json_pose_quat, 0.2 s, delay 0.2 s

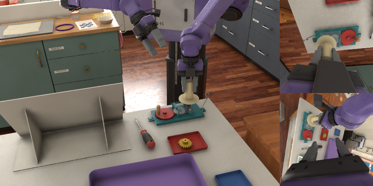R 388 30 296, 25 65 -72, 26 67 70, 60. L 361 154 124, 0 0 -100, 35 -94 0, 33. Base. Camera 1338 429 730, -76 -39 -52, -43 90 -6
{"right": {"position": [0.388, 0.030, 0.296], "rotation": [0.070, 0.169, 0.911, 0.370], "gripper": 0.060}, "left": {"position": [0.361, 0.154, 0.124], "rotation": [0.000, -0.984, -0.180, -0.001], "gripper": 0.033}, "base": [0.000, 0.000, 0.000]}

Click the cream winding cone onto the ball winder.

{"right": {"position": [0.388, 0.031, 0.296]}, "left": {"position": [0.363, 0.155, 0.121], "rotation": [0.001, -0.984, -0.181, 0.001], "gripper": 0.023}, "base": [0.000, 0.000, -0.001]}
